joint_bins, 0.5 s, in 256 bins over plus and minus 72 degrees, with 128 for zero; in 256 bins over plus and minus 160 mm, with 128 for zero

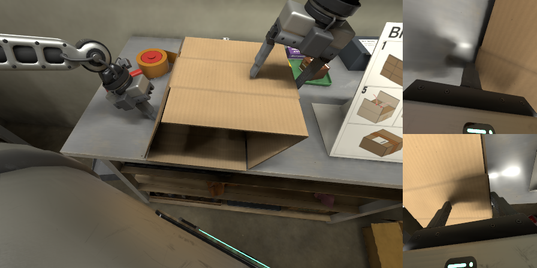R joints 103 14 -97 81 -67 79 45, 456 24 1002, -8 23 -97, 33 -91 -24, 91. L joints 86 87 -110 116 -81 50 41, 354 311 836, 15 -40 -90, 30 -85 43, 0. Torso joints 390. Base. Head 26 56. Camera 104 31 1251, 50 24 -83, 44 -90 0

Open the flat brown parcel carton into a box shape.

129 124 129 126 129 128 131 185 120 129 127 121 164 111 93 0 128 128 128 128 128 128
